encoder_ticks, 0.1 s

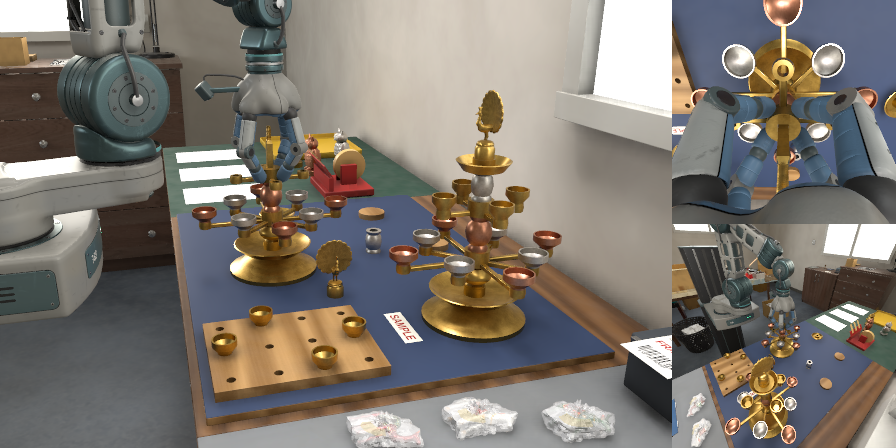R joints -16 -12 -6 135 1 51 -17, 444 164 189, 1 -1 -100, 71 70 0, 31, tips 0 -25 156, 24 0 157, 0 24 157, -26 0 157. Torso joints 586. Base. Camera 270 -872 460, 25 91 -33, 96 -27 0
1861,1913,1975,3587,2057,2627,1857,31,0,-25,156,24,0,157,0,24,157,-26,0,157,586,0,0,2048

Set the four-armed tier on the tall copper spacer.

1861,1913,1974,3587,2057,2628,1857,16,0,-20,154,15,0,153,-1,14,152,-15,0,152,586,0,0,2048
